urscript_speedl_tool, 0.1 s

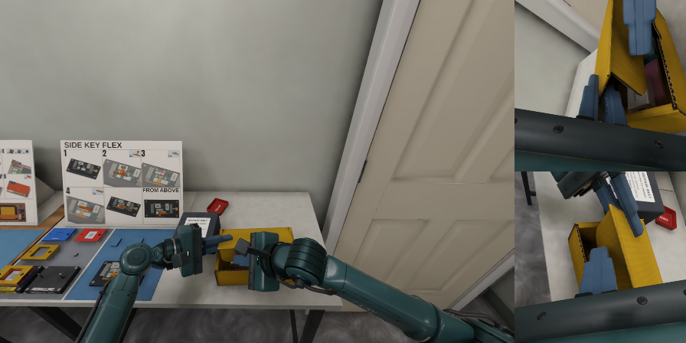R -44 461 298, -61 66 44, 3 -53 85, 0. L -80 459 351, 87 25 43, 0 87 -49, 6. Base. Camera 570, 0 56 83, 100 0 0

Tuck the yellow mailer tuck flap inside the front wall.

speedl(in_tool([0.021, -0.051, -0.103, 0.10, 0.14, -0.13]), a=5) # right
rq_move(255) # right
speedl(in_tool([-0.005, 0.036, 0.003, 0.22, -0.02, 0.33]), a=5) # left
rq_move(253) # left
set_base([0.000, 0.000, 0.00])
